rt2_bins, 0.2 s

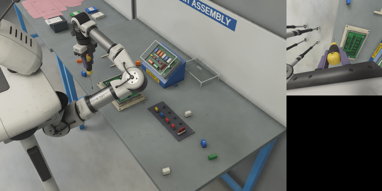R 498 229 230, 0 0 -100, 91 41 0, 31. Base. Camera 111 -853 1044, 40 62 -68, 83 -55 -1

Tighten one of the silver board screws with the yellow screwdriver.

0 145 109 129 128 128 202 204 128 128 128
